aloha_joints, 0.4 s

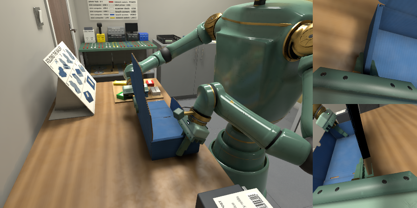R joints 57 40 -61 87 -82 57 -81, 533 -76 859, 9 87 -48, 99 -12 -3, 3. L joints 39 38 -48 124 67 -116 90, 463 174 825, 42 -4 -91, -10 -100 0, 9. Torso joints 279. Base. Camera 703 612 1258, -30 -83 -47, -94 34 1
[0.672, 0.659, -0.836, 2.167, 1.177, -2.021, 1.573, 0.08, 0.989, 0.694, -1.068, 1.514, -1.437, 1.000, -1.417, 0.02, 0.279, 0.000, 0.000, 0.000]

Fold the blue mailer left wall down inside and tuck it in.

[0.643, 0.662, -0.838, 2.149, 1.115, -1.954, 1.536, 0.06, 1.000, 0.689, -1.085, 1.511, -1.458, 1.001, -1.397, 0.00, 0.279, 0.000, 0.000, 0.000]
